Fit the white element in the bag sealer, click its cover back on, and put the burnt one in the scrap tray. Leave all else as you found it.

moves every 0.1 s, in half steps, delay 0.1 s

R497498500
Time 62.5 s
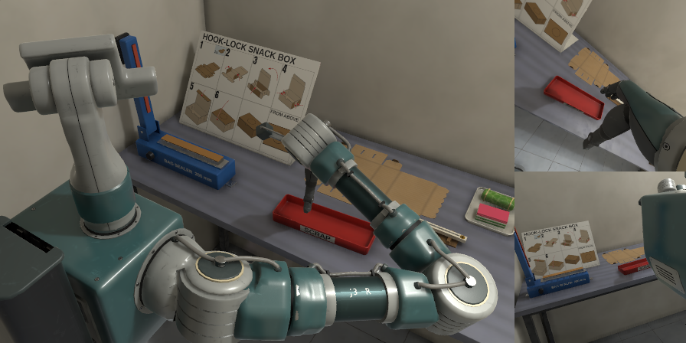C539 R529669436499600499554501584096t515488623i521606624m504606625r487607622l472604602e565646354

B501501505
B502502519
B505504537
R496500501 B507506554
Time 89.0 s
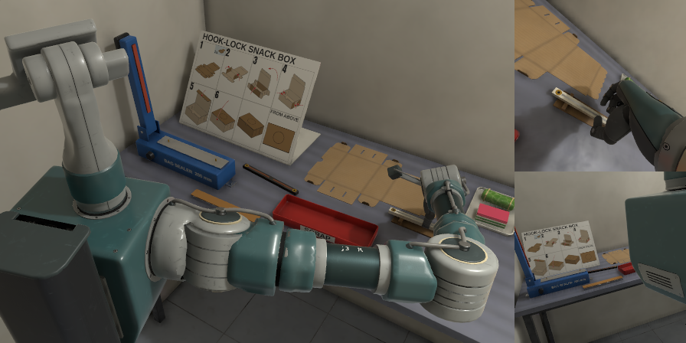C539 R600708454500600501557500582012t518528607i517566608m506543574r490540566l479539559e565638356

hold
hold
R496496499
hold
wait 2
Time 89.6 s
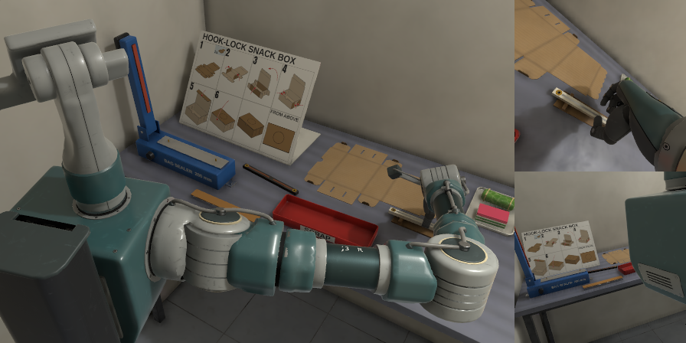C539 R600708454500600501557500582012t518528607i517566608m506543574r490540566l479539559e565638356

R496514499
R493528499500498500500
R493532499
R496526499
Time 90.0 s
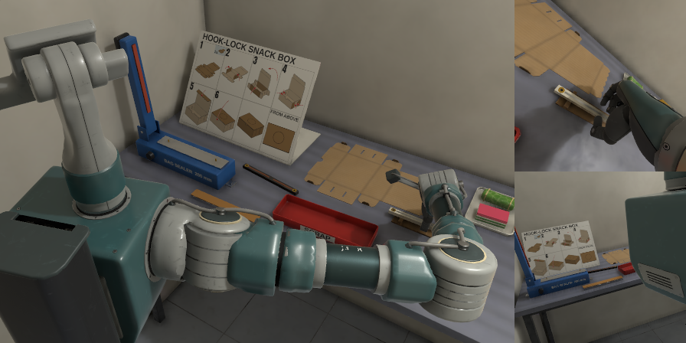C539 R599712454500600500556500583012t518528607i517566608m506543574r490540566l479539559e565639356

hold
R497504497
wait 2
Rt500505500i501495500
hold
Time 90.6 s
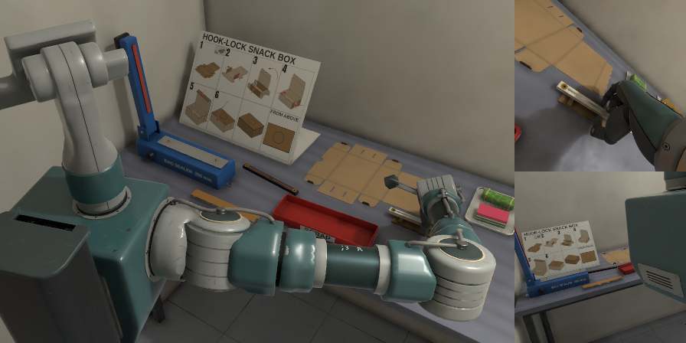C539 R599715454500600500556500583012t518528607i517566608m506543574r490540566l479539559e565640357

R497498500i500495500
Ri500495500
Rt500501500i500495500
Rt500502500i501495500
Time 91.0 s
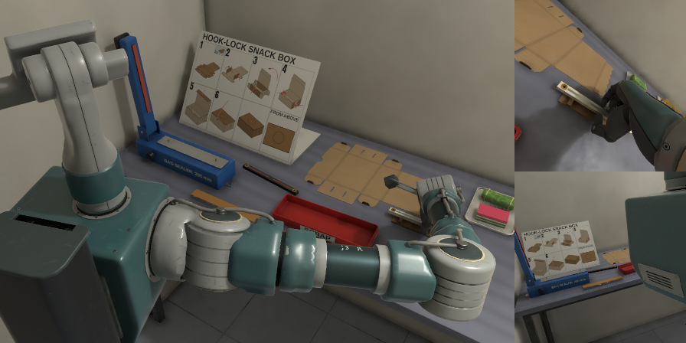C539 R599715454500600500556500583005t518532607i518561608m506543574r490540566l479539559e565640357

Rt500500499i500498499
Rt500504497i501496497m500500498r500500498l500500498
Rt501507496i502493495m500500497r500500497
Rt501508496m500500497r500500497l500500497
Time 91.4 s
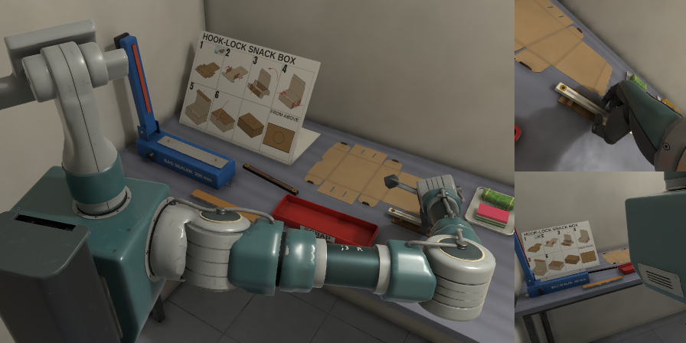C539 R599715454500600500556500583004t518532606i518558608m506543573r490540565l479539559e565640357

Rt501509496i501490495m500500497r500500497
Ri501490495m500500497r500500497l501501498
Rm500500497r500500497l501501498
Rm500500497r500500497l501501498
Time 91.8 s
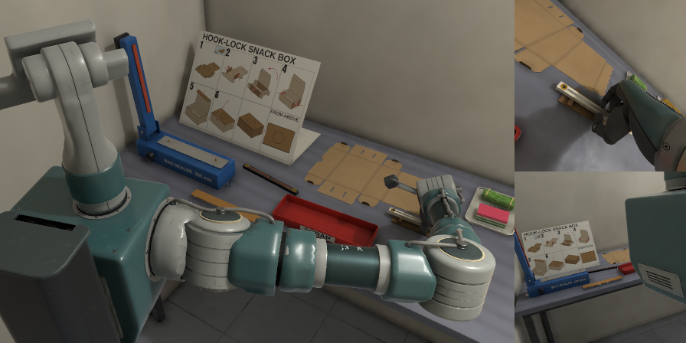C539 R599715454500600500556500583003t518533606i518558608m506543569r490540561l479540556e565640357

hold
Rm500500498l501499501
hold
hold
Rl501499501
Rl501499501
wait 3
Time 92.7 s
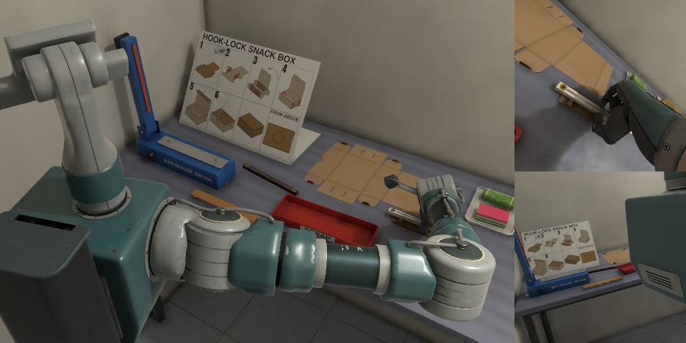C539 R599715454500600500556500583002t518533606i519558608m506543566r491540559l480539555e565640357

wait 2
R499488499
R499478499
R497466497
R497464497
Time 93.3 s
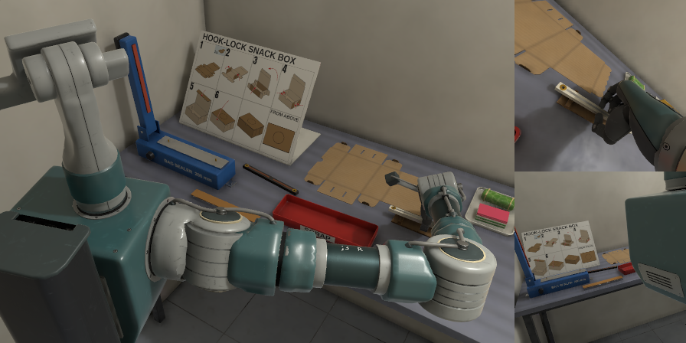C539 R599712454500600501556500583002t518533606i519558608m506543566r491540559l480539555e565639357

R496474499
hold
hold
hold
R494468500
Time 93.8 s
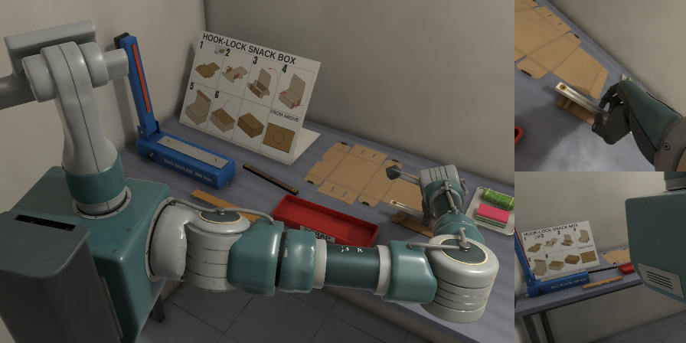C539 R599708454500600500556500583002t518533606i519558608m506543566r491540559l480539555e565638356

R486438503
R466424512
R441432521
R418454532499500499500
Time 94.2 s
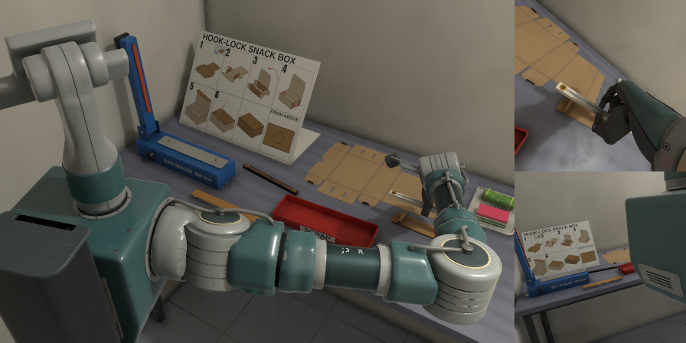C539 R596699455500600501556499583002t518533606i519558608m506543566r491540559l480539555e565637354

R404476541
R396490544e505508541
R393492544e504504545
R393492544
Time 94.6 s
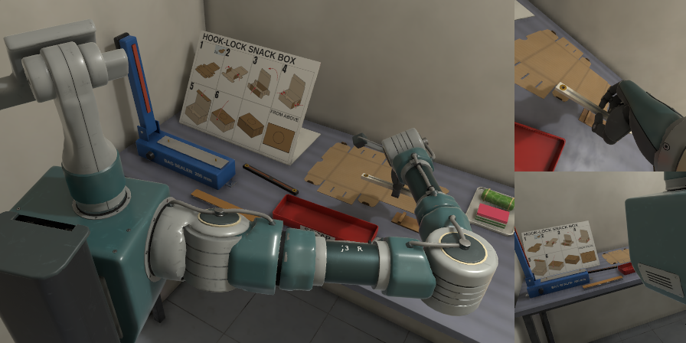C539 R578693463501600500556500583002t518533606i519558608m506543566r491540559l480539555e565638359

R395496543
R395496543501500499500
R393494544
R393494544
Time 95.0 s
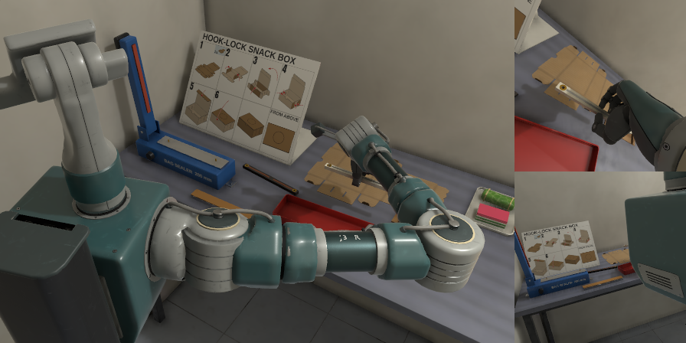C539 R557692472501600500556499583002t518533606i519558608m506543566r491540559l480539555e565640371

R393494544
R395494543
R395494543e473510588
R395494543e466506592
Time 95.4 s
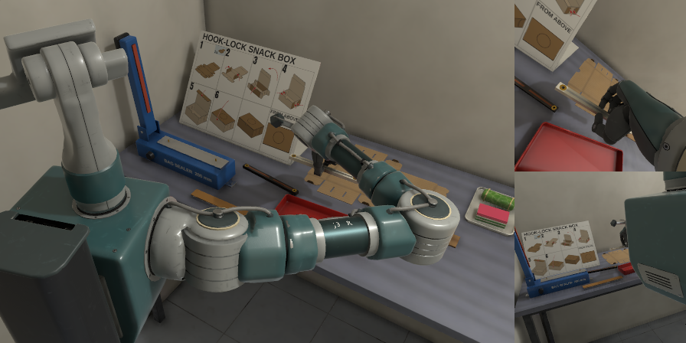C539 R535691482501600501556499583002t518533606i519558608m506543566r491540559l480539555e562644388

R393494544500502497500e460510593
R393494544e453512591
R395494543e446508590
R395494543e443504584
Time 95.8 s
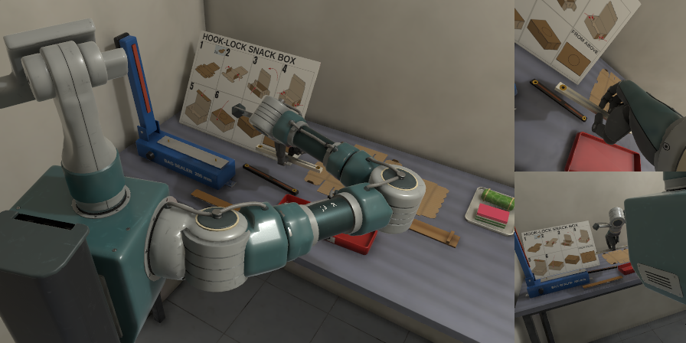C539 R514690491503600501557498582002t518533606i519558608m506543566r491540559l480539555e554646408

R395494543
R395492543
R395494543
R395494543501500499500e418498571
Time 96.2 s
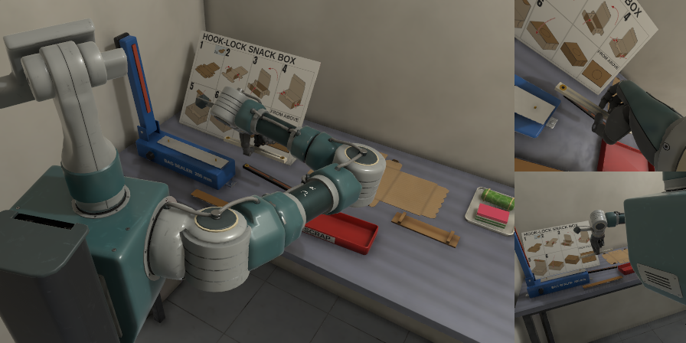C539 R492689500503600500557498582002t518533606i519558608m506543566r491540559l480539555e540647425

R395496543e415494565
R395494543e408494561
R396496541e408494552
R404500538
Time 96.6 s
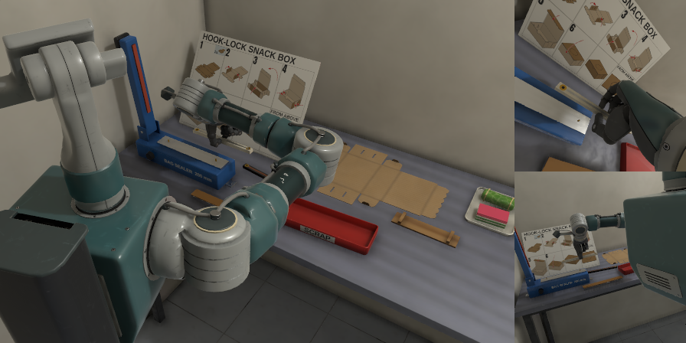C539 R471688509504600501557497582002t518533606i519558608m506543566r491540559l480539555e522646439

R414512534
R434532525
R454550516
R479552507
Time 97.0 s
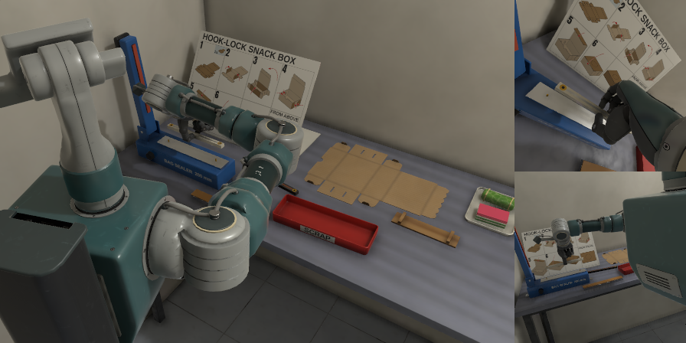C539 R453691517504600501557497582002t518533606i519558608m506543566r491540559l480539555e505647446

R493540502
R499522499
hold
hold
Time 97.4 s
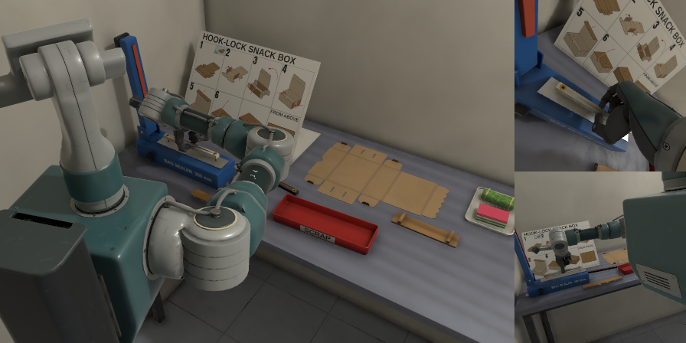C539 R451699518504600501557497582002t518533606i519558608m506543566r491540559l480539555e502651446

hold
hold
hold
R501500499
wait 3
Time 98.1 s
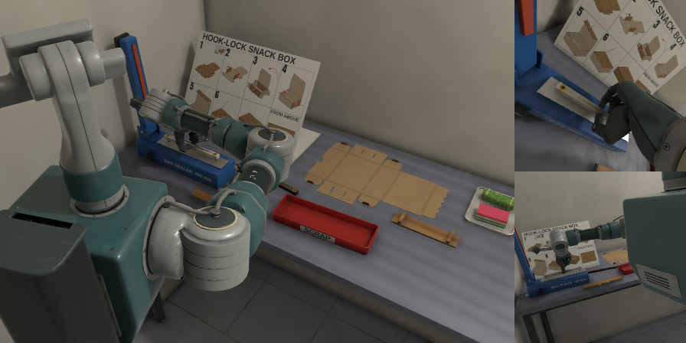C539 R451700518504600501557497582002t518533606i519558608m506543566r491540559l480539555e502651446

hold
R499500499
R500502497503498500500
R500504497
R500508497
R499510499
R499512499
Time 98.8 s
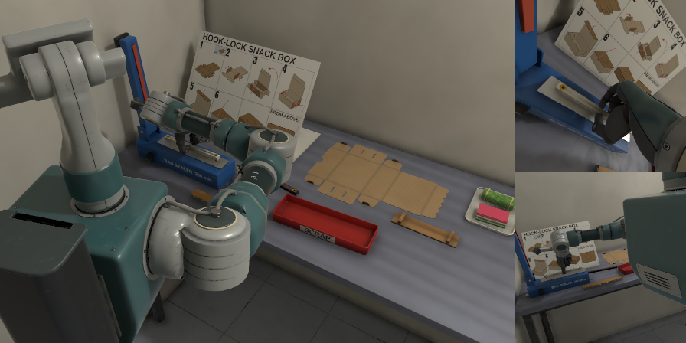C539 R451701518503600502556496583002t518533606i519558608m506543566r491540559l480539555e503652446

R500512500
hold
hold
hold
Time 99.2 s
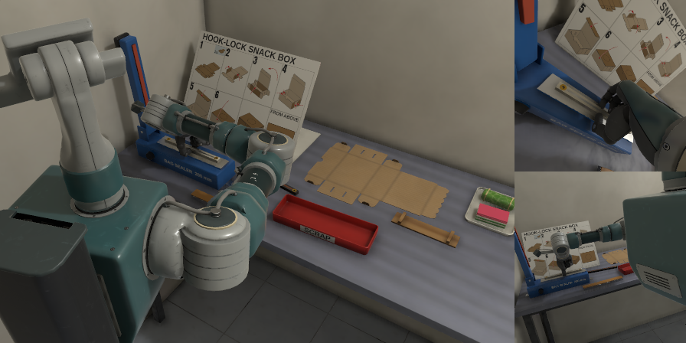C539 R451703518504600502556496583002t518533606i519558608m506543566r491540559l480539555e502653446

Rt500504498i501495498l500499501
Rt500500499i500499500l500500501
Rt500499500i500501500l500501500
R499500499t500498500i500502500l500501500
Rt500497500i500502499
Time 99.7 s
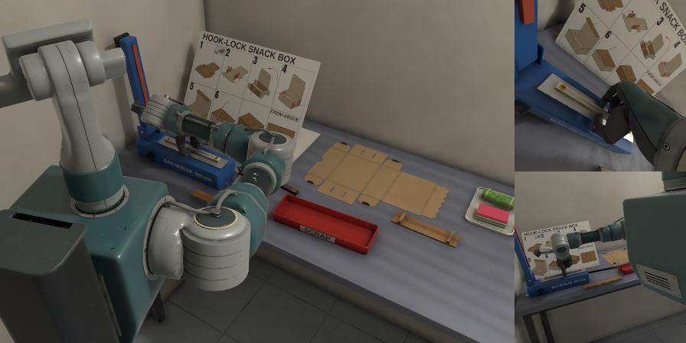C539 R451703518504600502556496583004t518532606i519559609m506543566r491540559l479539556e502653446

Rt500497500i500503499
Rt500495500i499506499m500500503r500500502l501500501
Rt499498500m500500506l500500502
Rm500500506r500501504l500500503
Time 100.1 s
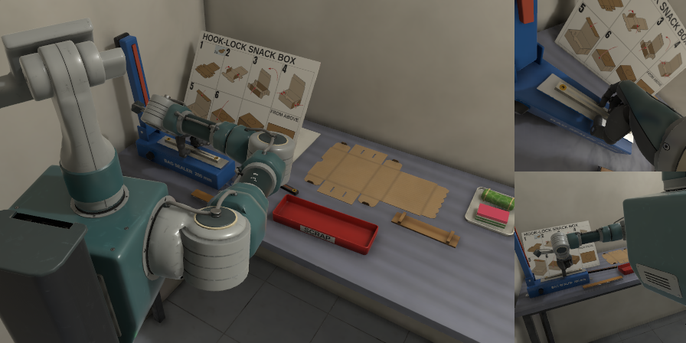C539 R451703518504600502556496583011t518528606i519564608m506543567r491540560l479539556e502653446

Ri499501500m500500505r500500504l500500502
R499482496r500500504l500500502
R501454493m500500502e507472504
R508434480r499500502
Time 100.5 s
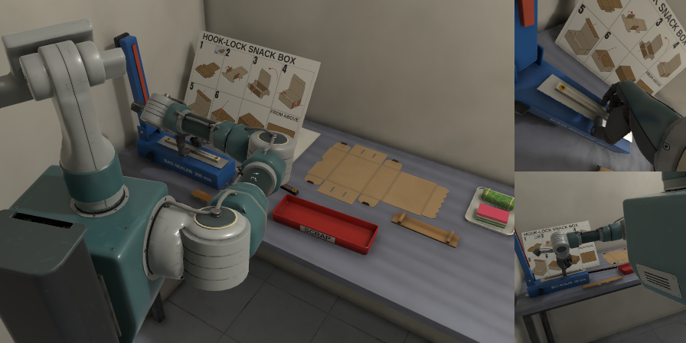C539 R451701518503600502556496583012t517528606i518566607m506543573r491540565l479539559e503653446

R521436459
R534454436499500501500r500500501
R544476417
R551494404497498503500e583508460
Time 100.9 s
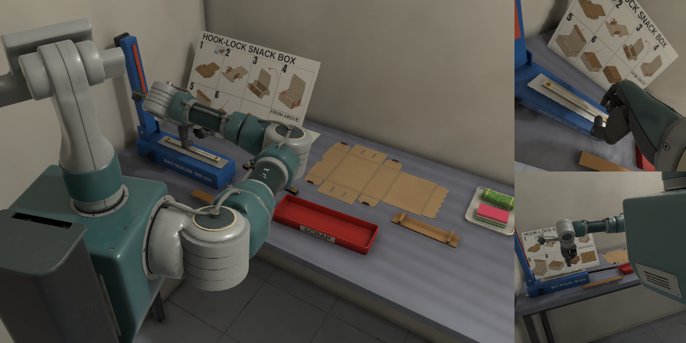C539 R456689509503600502556496583012t517528606i517566607m506543574r490540566l479539560e511648444

R554502399e584510453
R554506399e578510451
R549516403497500503500e571514447
R542532416
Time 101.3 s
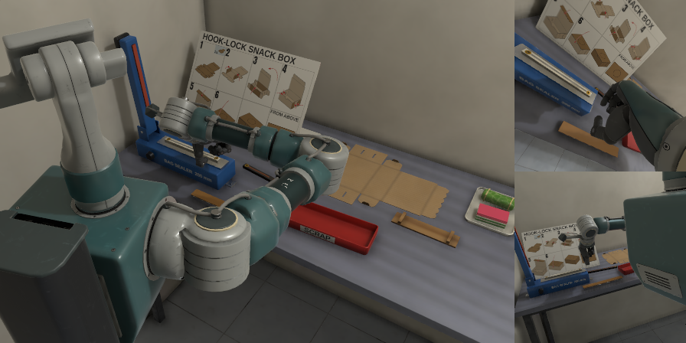C539 R467690488501600502555498583012t517528606i517566607m506543574r490540566l479539560e527649435

R534550433496500501500
R523562453
R514568471
R505566483
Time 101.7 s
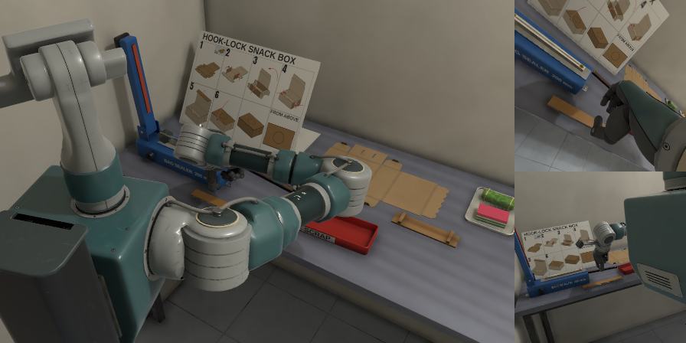C539 R474700476500600500555500583012t517528606i517566607m506543574r490540566l479539560e537655425

R501556493
R499538499
R499518499
hold
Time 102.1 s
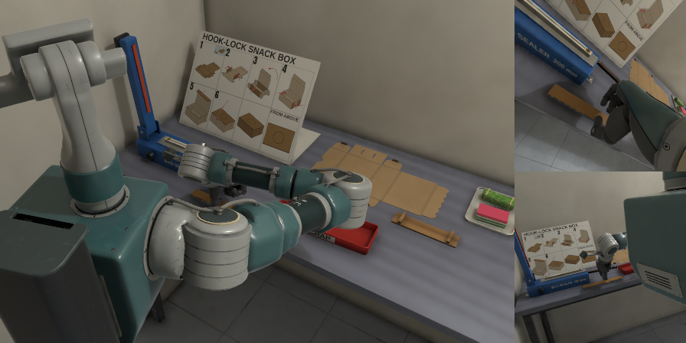C539 R475710475500600500555500583012t517528606i517566607m506543574r490540566l479539560e538661422

hold
hold
R501510499500498500500t499494500i499506500e507496496
R504522496500496500500
R506526494
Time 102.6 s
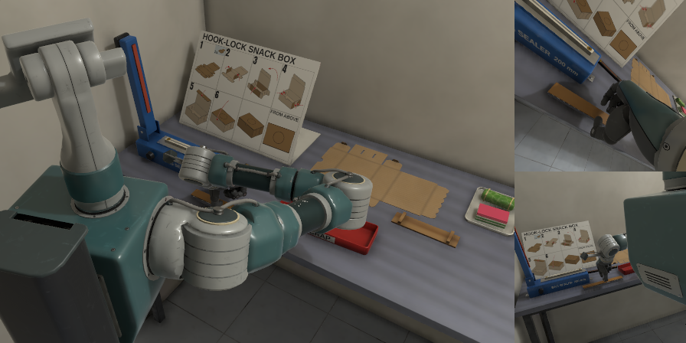C539 R475712474500600500554500584016t517525606i517569608m506543574r490540566l479539560e538661422

R504524496i500501500
R503520497501500499500
R500518497
hold
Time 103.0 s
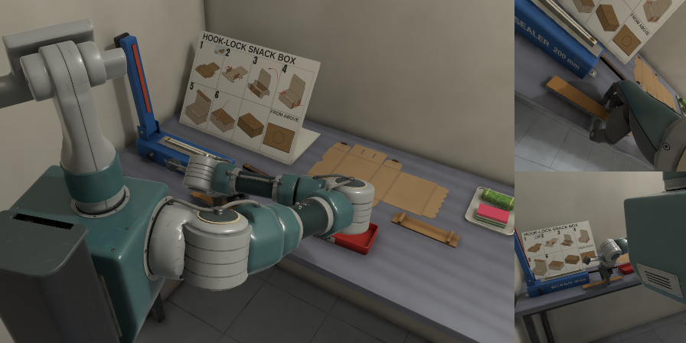C539 R476717474500600500554500584020t516522606i517572608m506543574r490540566l479539560e539663420

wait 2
R499500499
hold
Rt501505500i501495500
hold
Ri501495500
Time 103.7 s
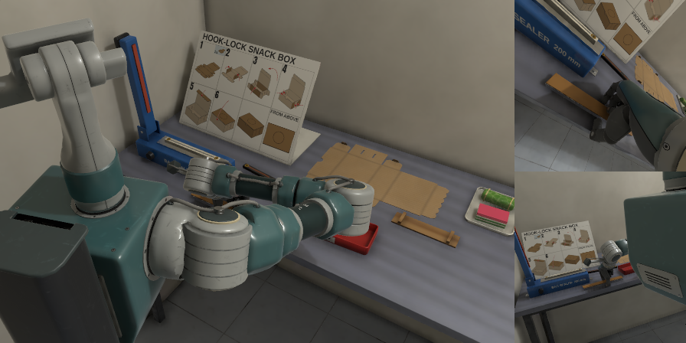C539 R477718474500600500554500584017t517524606i517569608m506543574r490540566l479539560e539663419

Ri500495500
Rt500501500i500495500
Rt500501499i500496499
Rt501512495i502488494m500500498r500500497l500501498
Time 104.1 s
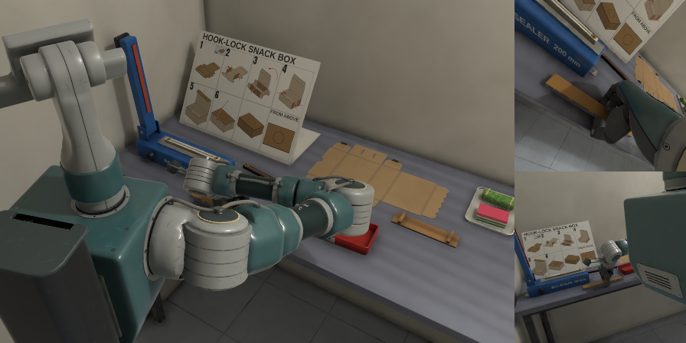C539 R477718474500600500554500584013t517526607i518564608m506543574r490540566l479539560e539663419

Rt502522489i504481487m500500497l501500497
Rt503524488i505478485m500500497r500500497l501501497
Rt503526486i505475484m500500497r500500497l501501498
Rm500500497r500500497l500500498
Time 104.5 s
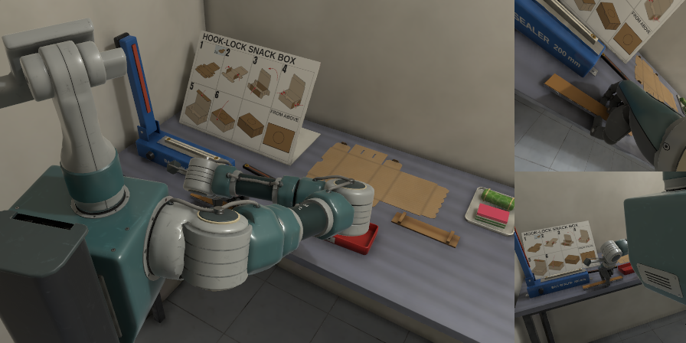C539 R477718474500600500554500584011t518528606i518564608m506543571r490540563l479540557e539663419

Rm500500497r500500497l500500498
Rt503526485i505475483m500500497r500500497l500500498
Rl502497503
Rl502497503
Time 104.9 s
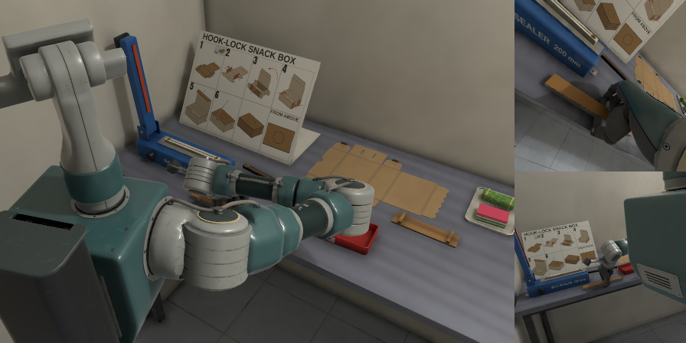C539 R477718474500600500553500585011t518528607i518564608m506543567r491540559l479540554e539663419

Rl502497503
Rl502498504
hold
hold
hold
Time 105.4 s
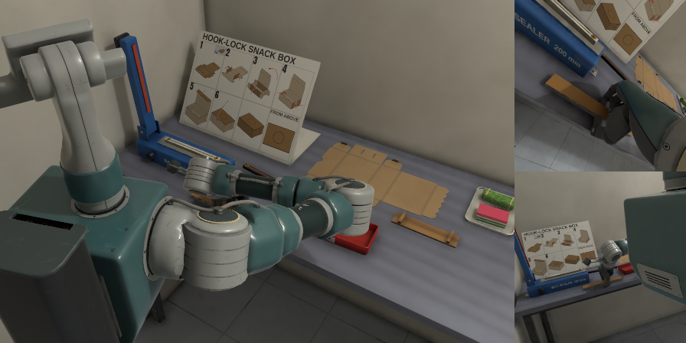C539 R477718474500600500553500585011t517528607i518565608m506543566r491540559l481535560e540663419

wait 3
R499488499
R499476499
R497462500
R496460499
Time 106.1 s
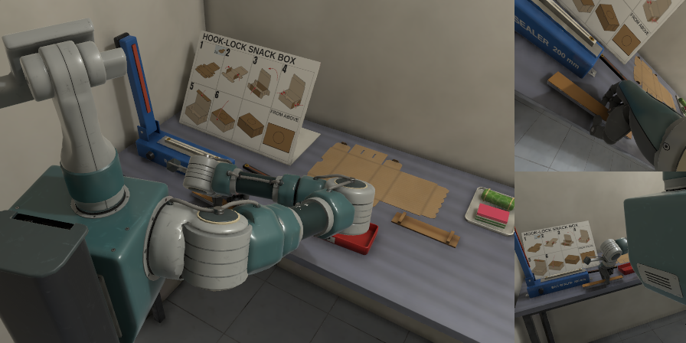C539 R477716474500600500554500584011t519528607i517564608m506543566r491540559l481535560e540662420

R496472499
Re503490503
hold
hold
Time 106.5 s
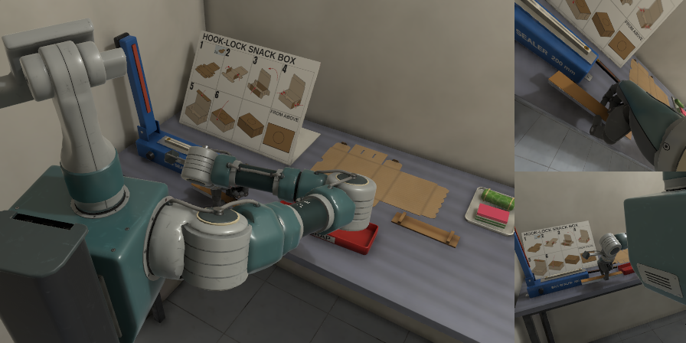C539 R476710474500600500554500584011t519528607i517564608m506543566r491540559l481535560e540660421

hold
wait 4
R496472501
R492446506
R483428523
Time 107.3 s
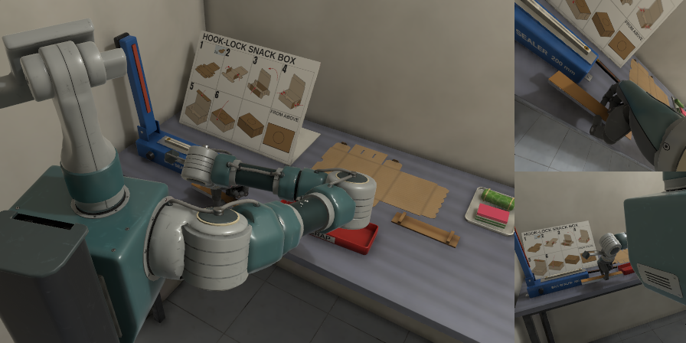C539 R476709474500600500554500584011t519528607i517564608m506543566r491540559l481535560e540659421

R474430541500498500500e478462537
R461442563499496501500
R453462577499496501500
R449478584499496501500
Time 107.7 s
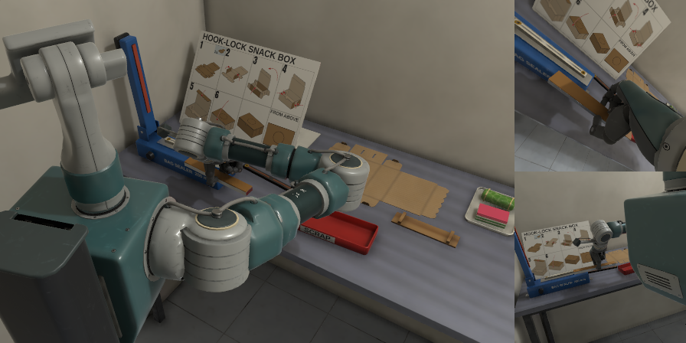C539 R472695482500600500553500585011t519528607i517564608m506543566r491540559l481535560e535652428

R449484587500496500500
R449484587500496500500
R450486583500496500500e437482539
R456490574501494501500e440486534
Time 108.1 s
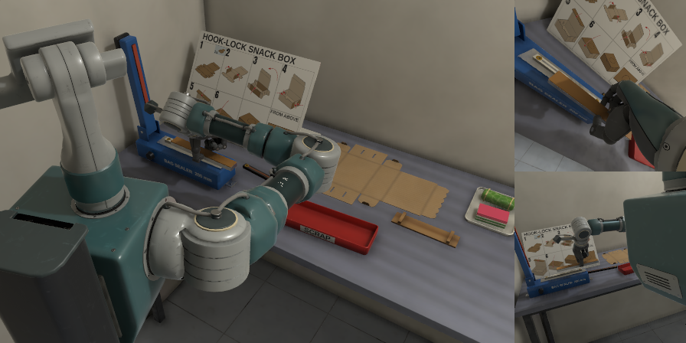C539 R462692500499600498550502587011t519528607i517564608m506543566r491540559l481535560e522650438

R463498564e447490526
R471518550501498501500
R478536537
R488542519
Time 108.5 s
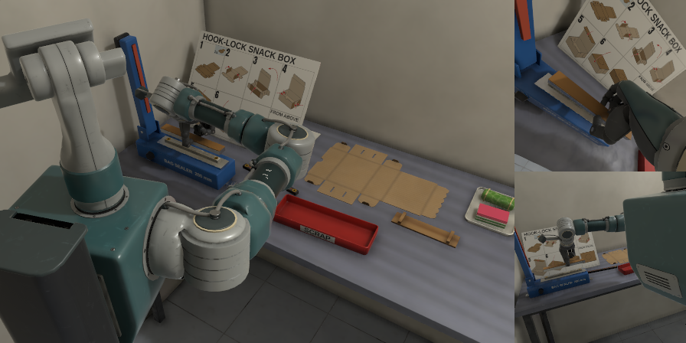C539 R454691514499600498548502588011t519528607i517564608m506543566r491540559l481535560e511648444

R494536506
R499520499
hold
hold
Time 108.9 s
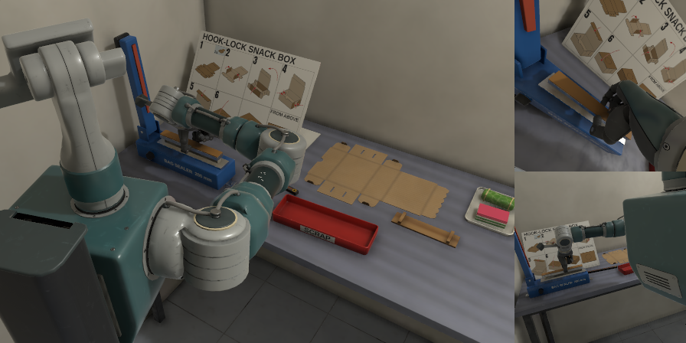C539 R452699517498600498548502588011t519528607i517564608m506543566r491540559l481535560e508651444

hold
R499504499
R499510499500498497500
R499514499
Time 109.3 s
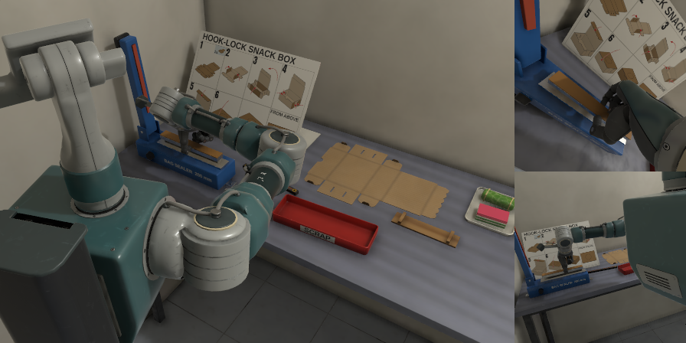C539 R452699517499600498548502588011t519528607i517564608m506543566r491540559l481535560e508652444

R499514499
R499514499
R499516499
R499518499
